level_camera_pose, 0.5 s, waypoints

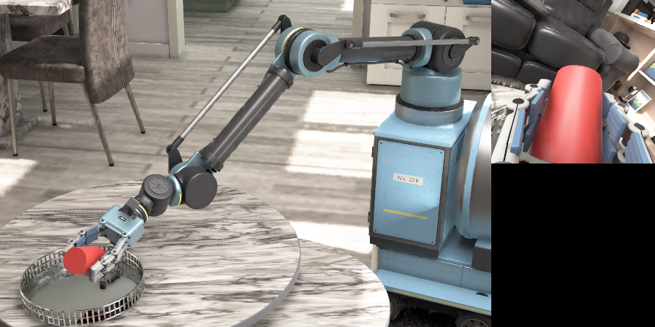R -356 880 1401, -53 21 -82, -84 -29 47, 63. Camera 1459, 0 42 91, 100 1 0
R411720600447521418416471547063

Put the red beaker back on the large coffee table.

R410719601454533417420444522061
